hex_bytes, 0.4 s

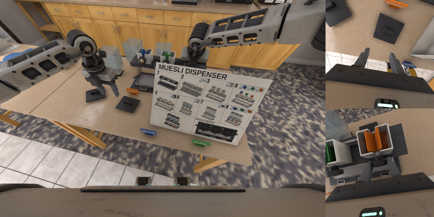R 149 334 510, 12 85 51, 97 0 -23, 40. L -239 359 347, 0 100 0, 98 0 -22, 56. Base. Head 0 54. Camera 1291, 0 81 58, 100 0 0

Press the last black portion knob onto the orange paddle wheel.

7797F97A5800800800B9E8008008008008008007CA806800801800800
